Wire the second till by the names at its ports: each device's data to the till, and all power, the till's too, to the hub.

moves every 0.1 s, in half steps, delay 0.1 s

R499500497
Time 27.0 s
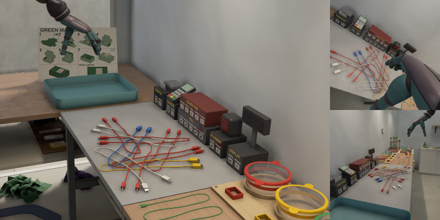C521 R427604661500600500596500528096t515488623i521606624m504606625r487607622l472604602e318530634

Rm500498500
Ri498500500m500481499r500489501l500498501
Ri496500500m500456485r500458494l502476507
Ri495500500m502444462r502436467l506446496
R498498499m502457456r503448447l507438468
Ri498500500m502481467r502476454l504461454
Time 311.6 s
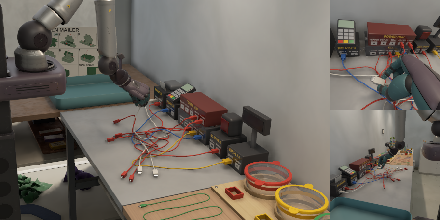C521 R481667705505591542599500487006t516532624i516560626m507545563r489542556l478542551e443535696

R539528500501550498500
R539528500499548497500t500509498i501491497
R539528500498548499500t500510497i502489496
R539528500498548499500t500509498i502491497
R538528502500550500500i501492497
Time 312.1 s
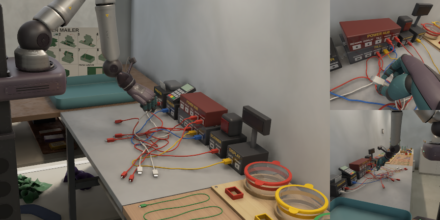C521 R490673706520591537588500453006t517532625i516560625m507545563r490543556l478542551e439542708

R539528500500550500500t500508498i501493498
R536528501500548500500
R534526500500544500500t499510497i501490497
R533524504501542498500t499508498i501492498e458560559
R536524505501544498500e506540517
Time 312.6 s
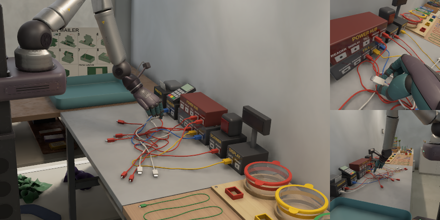C521 R498680706531591528567500426006t517532625i516560625m507545563r490543556l478542551e430553723

R539530504501546498500
R547536505500544500500
R553540507499536502500
R553534514499524502500
R546526515
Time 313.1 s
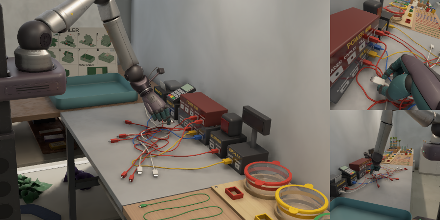C521 R508686707539590517542500409006t516532625i515560626m507545563r490543556l478542551e438561722

R530514511
Rt500509497i501491497
hold
hold
hold
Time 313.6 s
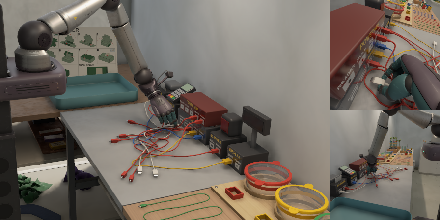C521 R514690710539591515537500407006t515532624i515560626m507545563r490543556l478542551e445565718

hold
hold
R501498496
hold
hold
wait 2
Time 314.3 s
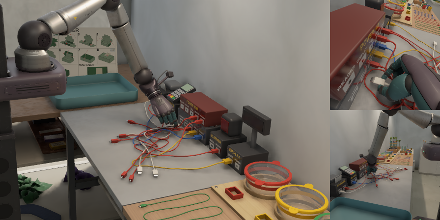C521 R515690710539591515537500407006t515532624i516560626m507545563r490543556l478542551e445565718

R506498500503502497500
R514500503505504493500
R521500506504506489500
R522500509504506491500
R523500507
R519500505501502496500
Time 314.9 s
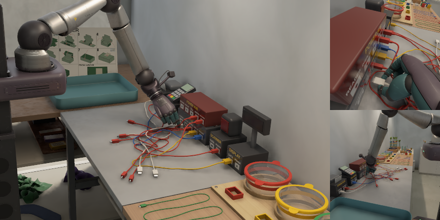C521 R518690711544588516534500406006t515532624i516560626m507545563r490543556l478542551e445567719

R512500502
hold
R504498501t502510498i502489497
Rt502512497i502487496
Rt503514496i503485495
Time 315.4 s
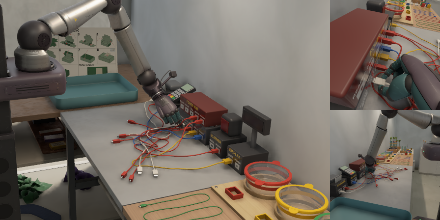C521 R520690712545588516533500406006t514532624i515561626m507545563r490543556l478542551e446568719

Rt503515495i503484494
R504498501501502503500t505524491i505475489
R509498505503508508500t506534484i507465481
R510496506503510508500t506535483
R514496508504508506500i507465481
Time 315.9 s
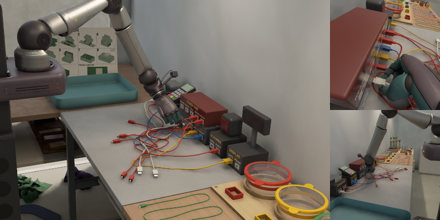C521 R520690712543589515531501405004t513534624i516560625m507545563r490543556l478542551e447568717

R513496509t508534484
R513498509
R512498509
hold
Rt512533484r500500499
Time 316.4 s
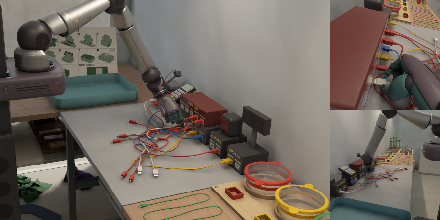C521 R521689712542590514528502404003t509535623i516560626m507545563r490543556l478542551e450567714

hold
hold
R509498510502520505500
R510496512503540510500t513532485e529518475
R509498514504546506500
R508500514503534497500t515532485
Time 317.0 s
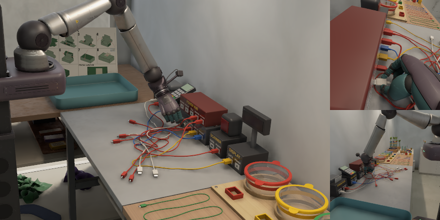C521 R522689712541591510518503402002t509536623i516560626m507545563r490543556l478542551e452568712

R506506511504512484500
R508506507504496478500
R512502502504484491500
R516496502502482507500t517532485i507465482
R518492505499490519500
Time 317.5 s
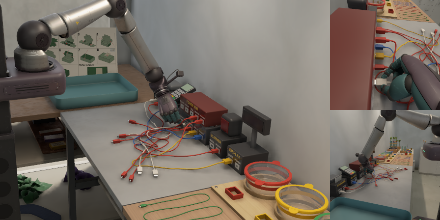C521 R521690713547588507508504400002t509536623i516561626m507545563r490543556l478542551e451571715

R518492509499502519500
R515496510502510507500t510532485i507464481
R512502509502510494500
R510502506502504488500
R510500506502498490500
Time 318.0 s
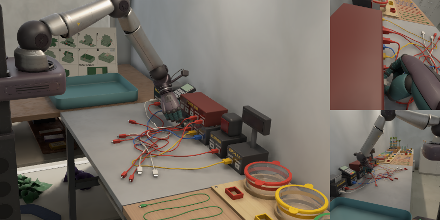C521 R523689713540592507507504400002t508536623i516561626m507545563r490543556l478542551e455570710

hold
R511498504503496499500
hold
hold
Rt514531485
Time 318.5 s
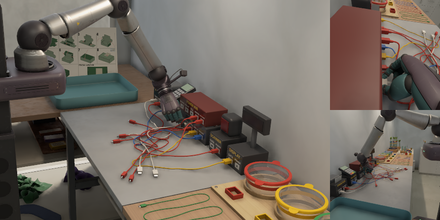C521 R523689713543590507508504400001t506537622i516561626m507545563r490543556l478542551e454571711

R509498505501498498500
R507498503t514527489i506469485
R503498499t513523491i505472487
R501498496t507512497i502485495
Rt500501500i501500500
R502500494501496498500t499499499i500502500
R498500493500492500500t500497499i500504500
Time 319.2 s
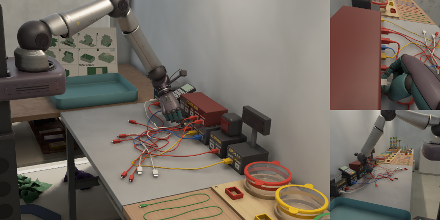C521 R523689713543590508509504400003t507535623i515561626m507545563r490543556l478542551e454570712

R492502488497482501500t503493500i499506499m500500502r500499502l500499501
R480504484496468500500t508493502i500505500m500499506r500497503l500500503e474484522
R474504484494460500500t508497502i500499500
R471504487494460500500t504501501i500497500r500498503l500500503
R478502490496470500500t503505501i500494500m499499506r500500508l501498506
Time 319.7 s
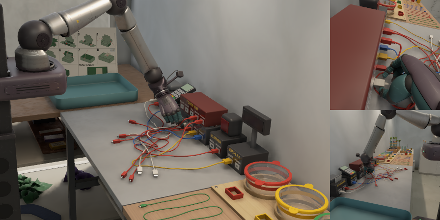C521 R521690711541590512524502403014t512527624i515567626m507544568r490540558l478542554e450568714

Ri500494500
Rt502504500i501494500r500501505l501498504
Rt501505500i501494500
Rt500505500i500494500
Rt500504500i500494500
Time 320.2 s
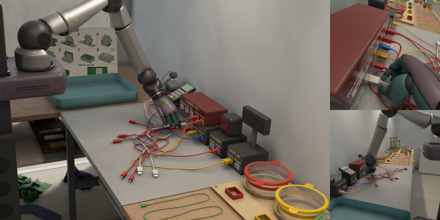C521 R518691710539591516536500407003t515533624i516559626m506543574r490540566l479539560e447566717

Rt500505500i501494500
Rt500501500i501493499
Rt500505499i501494498
Rt501513496i502486495m500500498r500500497l500501498
Rt502520493i504480492m500500497l501500497
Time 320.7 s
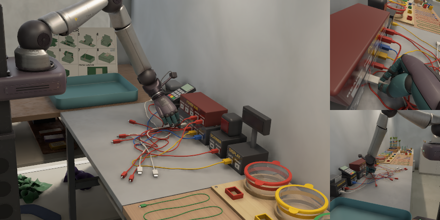C521 R518691710539591516536500407000t515536625i516554626m506543574r490540566l479539560e447566717

Rt502520493r500500497
Rm500500497r500500497l501501497
Rm500500497r500500497l501501498
R500498500t502523491i504477490m500500497l501500498
R503496508499506504500t503529487i506471485m500500497r500500497l500500498
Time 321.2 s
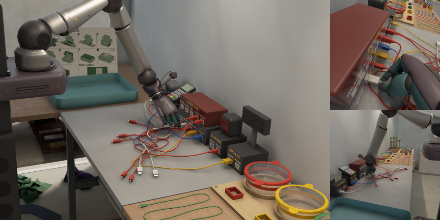C521 R518691710539591516536500407000t515537625i516553626m506543569r490540562l479540556e447567717

R506494513497514507500t504530486i506470484m500500497l500500498
R506494517498518506500i506469484m500500497r500501497l500500498
R505496515503516499500m501500497l500501498
R506500513505506491500r500501498
R508502507506496485500m500501498
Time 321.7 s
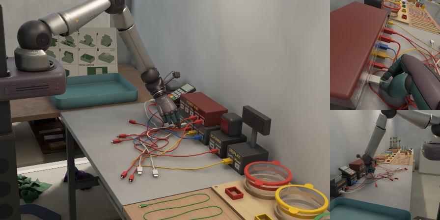C521 R518691711538592511528499404000t513540624i516555626m506543565r490541558l479540553e450567714

R510498506503488493500
R513494505499486504500m500501499r499501499l500501499
R516490508497494514500
R515488510498502516500
R512492513500508506500r500502499
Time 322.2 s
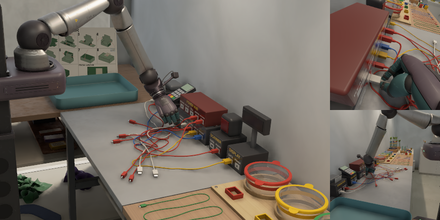C521 R519691711538592512532499405000t512541624i516555627m507545563r490542556l478542551e449568715

R509496514503508493500
R508498512505502487500
R509498510507496488500
R510496508505494493500
R512494509503494499500
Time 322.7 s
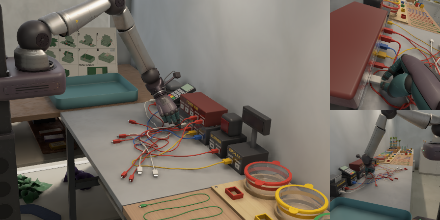C521 R519691712539592511528499404000t511541623i516555627m507545563r490543556l478542551e450568715

hold
hold
hold
hold
R507496505t509537478i510456472r500500501
R503498499t510542473i511452466
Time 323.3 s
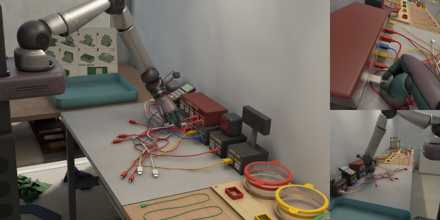C521 R519691712538592512529500404000t511541623i516555627m507545563r490543556l478542551e450568714

R501498498t508530483i508463478m500500503r500499502l500499501
Rt505506496i502489494m500499507r500498506l501498505
Rt503487501i499509499m499500508r500498508l501497506
Rt503484502i499513499r500499504l501498507
R503496499500500500500t503483502i499514499m500501504r500500502
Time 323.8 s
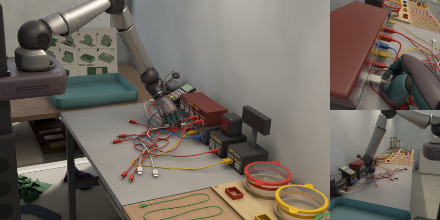C521 R519691712539591512530500405000t513537623i516558625m506544570r490541563l479539556e450567715

Ri499511499m500500502r500500502l500500502
Rt500498500i499503500m500500502l500500501
R497496497t500502500i500499501
R491486495t499503500i500497501m500499501r500499501
R482472491r500499501e483474504
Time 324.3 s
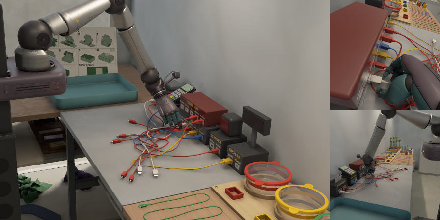C521 R519691712539591512530500405016t515525624i515569625m506544573r490541565l478539559e450567715

R468456483m500499501
R452442475
R439426470
R432416465
R431410467
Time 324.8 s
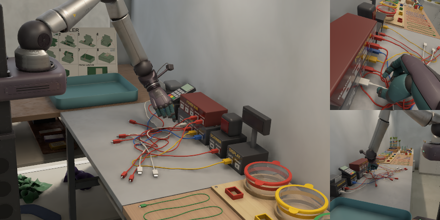C521 R511680708539591512530500405014t515526624i515567625m506543574r490540566l479539559e444557715

R435412469e444410478
R447426475
R460446480
R477468487
hold
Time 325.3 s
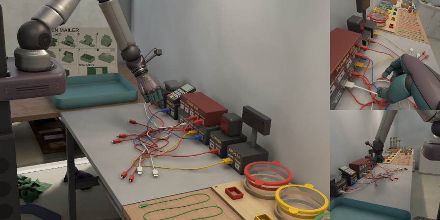C521 R499664703539591512530500405014t515526624i515567625m506543574r490540566l479539559e434539711

hold
hold
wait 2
R501500492501502498500
R505504482501508498500
R508508469503516499500e524508488
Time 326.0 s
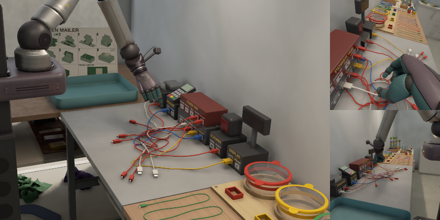C521 R498663702539591512529500404014t515526624i515567625m506543574r490540566l479539559e433538710

R511512455503526499500e538510478
R513516439505534498500e548514469
R513520426505542498500e556518461
R511524414505548498500e564520452
R509528405503554497500e570524441
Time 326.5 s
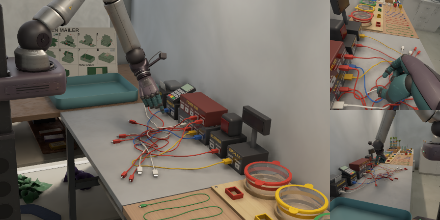C521 R501667691542590505508502400014t515526624i515567625m506543574r490540566l479539559e440540705

R504530394504560495500e574526430
R498532388504566495500e576530420
R489532382506572496500e575530407
R482534380505576498500e572532395
R474534379503580499500e568534385
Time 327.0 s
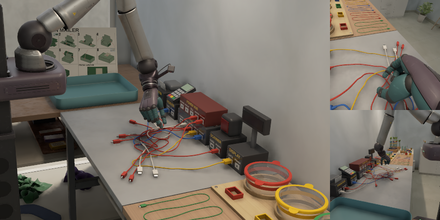C521 R502673668543589488462506408014t515526624i515567625m506543574r490540566l479539559e455545691

R466532382503582499500e560536377
R459528388503582499500e550536369
R453526394502582501500e539536365
R448524401501582503500e527536363
R447520409501580503500e517538361
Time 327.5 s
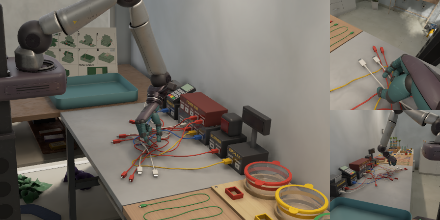C521 R494680643530589467417508445014t515526624i515567625m506543574r490540566l479539559e467552665

R445516419500578504500e507536365
R447512431500572504500e498532373
R450508440502568505500e489532382
R454506448502562505500e482528390
R460502454502556505500e479526404
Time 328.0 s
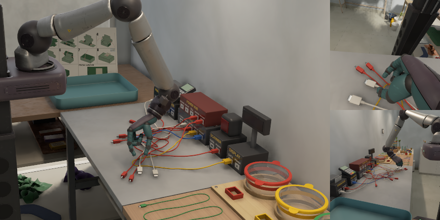C521 R482683627506590457400505497014t515526624i515567625m506543574r490540566l479539559e469559637

R465500463502548507500e478524417
R471498470502540505500e480522430
R474498477500532504500e481518443
R480498484501524503500e483510459
R487498491501514503500e490508475
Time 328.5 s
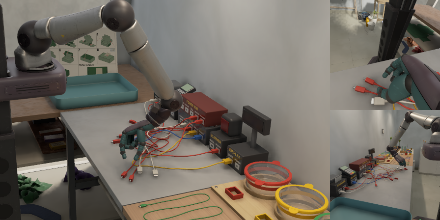C521 R475683619489591459404501528014t515526624i515567625m506543574r490540566l479539559e464564620

R493498495
R496498499500502500500
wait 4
R497500501
R497500503
hold
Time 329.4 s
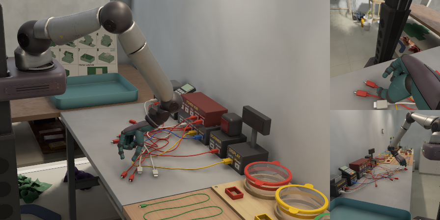C521 R474683618486591460405500533014t515526624i515567625m506543574r490540566l479539559e463565617

hold
hold
R495512492
R492526482t501505499i501495499m500500499
R489542472500502500500t501500500i500499500m500501500
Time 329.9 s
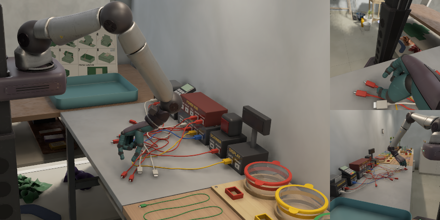C521 R473684618486591460405500533014t515526624i515567625m506543574r490540566l479539559e463565617

R489550472t500504499i500496499
R492548477t499498500i499502500m500500501
R492540486t500503499i500497499m500500499
R494524493t501507499i501494499m500500497r500500497l501501498
Rt501509498i501491498m500500497
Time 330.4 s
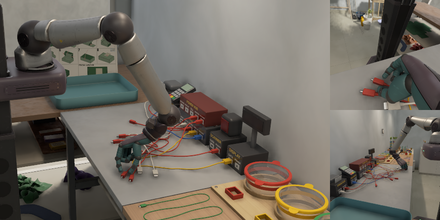C521 R472694613486591460406500534009t515529623i515564624m506544574r490540566l479539559e464573614

Rm500500497r500500497l501501497
Rt499494502i499506502m500500502r500500502l500500502
Rt499492502i499508502r500500502l500500502
Rt499492502i499508502
Rt499497500i500496500m500500502r500500501l500500501
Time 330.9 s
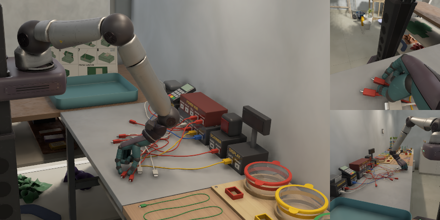C521 R472694613486591460406500533009t515530624i515565626m507544573r490540565l479540559e464574614

Rt499500500
Rt500501500i501493500
Ri501494500
Ri501495500
Ri501494500
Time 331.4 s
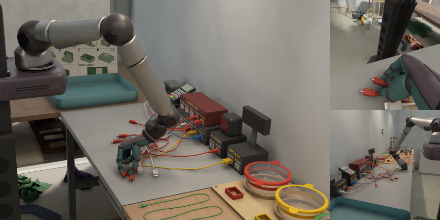C521 R472694613486591460406500533007t515529624i516558626m507544574r490540566l479539560e464574614

Ri500494500
Rt499502500
Rt500507499i501495498m500500499l500500499
Rt501511497i502492496m500500497r500500497l500500497
Rt501513496i502491495l501500497
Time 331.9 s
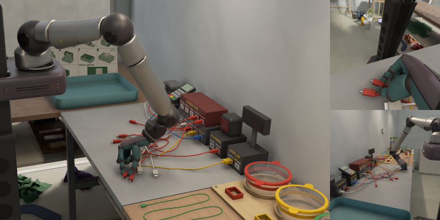C521 R472694613486591460406500533005t515529625i516554626m507544574r490540566l479539559e464574614

Rt500512497i501491497m500500497r500500497
Rt500506499i501493498m500500497r500500497l501501498
Rt500505499i501494498m500500497l500500498
Ri501493498m500500497r500501498l500500498
Rm500500497l500500498
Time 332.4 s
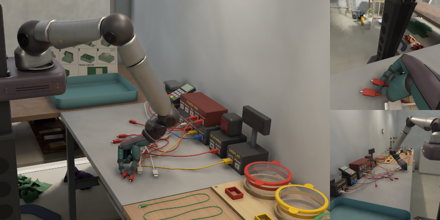C521 R472694613486591460406500533003t515531624i517555626m507544569r490540561l479540555e464574614

hold
hold
R500486494t500506498i501492497r499501499
R503474482t500508498i501490497l500501499
R506468457m500501498r500501498
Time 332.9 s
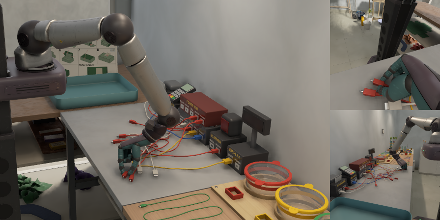C521 R472694613486591460406500533004t515530624i516554626m507544567r490541560l479540554e464573614

R508468435t501509498r500501498l500501499
R510472418t502509498m500501498r500501498
R514472413500498500500l500500499
R526474416500490500500
R541472421498480499500
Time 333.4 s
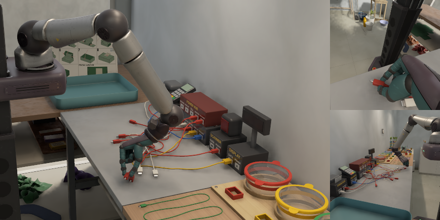C521 R474687598486591460406500533004t515531624i516554626m507545564r490542558l478541552e460570609

R553476439498470499500
R561480459498462499500t502510498i502490496m500500499r500501499
R566484478500458500500
R568486490499456502500t502509498i502492497
R569488499500454500500i501492497
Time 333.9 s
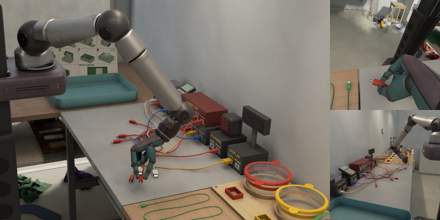C521 R487683588496591458400500510004t515530625i517554626m507545564r490543557l478541552e461570610

R568490501498454499500
R568490502498454499500
R568490501498454499500
R567490504500454500500
R564492505500454500500
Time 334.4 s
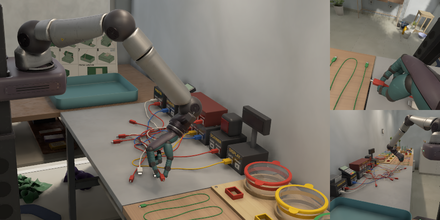C521 R503681588509591459403499476004t515531625i516554626m507545563r490543557l478541552e465571617

R558494510500454500500
R553496514501454498500
R548500521501452498500
R543502523501452498500
R540504528500450500500
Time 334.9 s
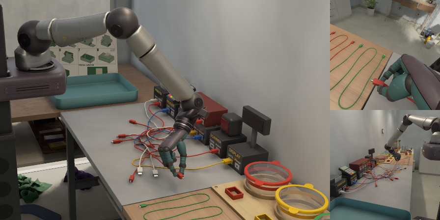C521 R515681590523591465416500445004t515530625i516554626m507545563r490543557l478541552e467570622

R538504530498450499500
R537504531500450500500
R535506531500452500500
R537506531501452498500
R535506531501450498500
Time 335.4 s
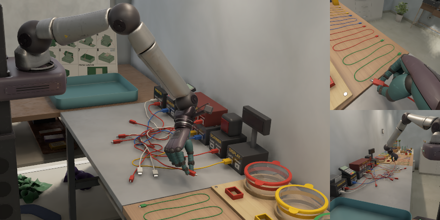C521 R524682597533591475441499419004t515530625i516554626m507545563r490543557l478541552e468568626

R537504531501450498500
R537504531500450500500
R537506531500450500500
R538506530500450500500
R536506529500450500500
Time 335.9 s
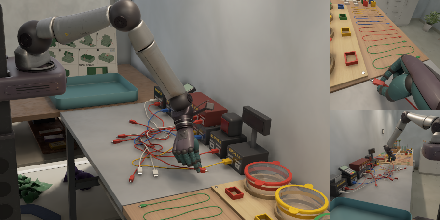C521 R533684604540591489474500403004t515530625i516554626m507545563r490543557l478541552e469566629

R538506530501452498500
R538506530501452498500
R537506531500450500500
R538506530500450500500
R540506530500452500500
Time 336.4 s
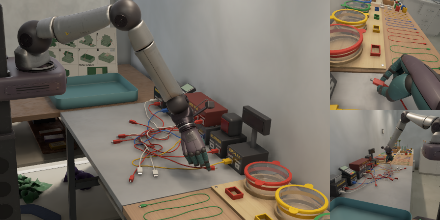C521 R542686611542591504510500400004t516530625i516554626m507545563r490543557l478541552e469565630

R548510531501456498500
R555514534501464498500
R554516532501476498500
R548514525t499509497
R530510516
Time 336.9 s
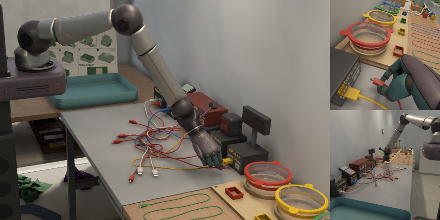C521 R552689618539591515536500407004t516530625i516554626m507545563r490543557l478541552e470569631

hold
hold
hold
hold
R509498499500498500500
R521498502
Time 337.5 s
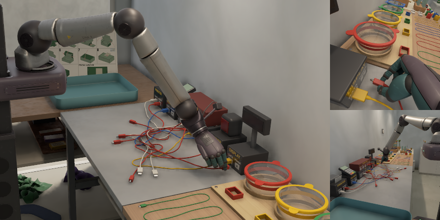C521 R555690619539591515537500407004t515530624i516554626m507545563r490543557l478541552e472572632

R527498502500496500500
R528498506
R521500506
R516500508
hold
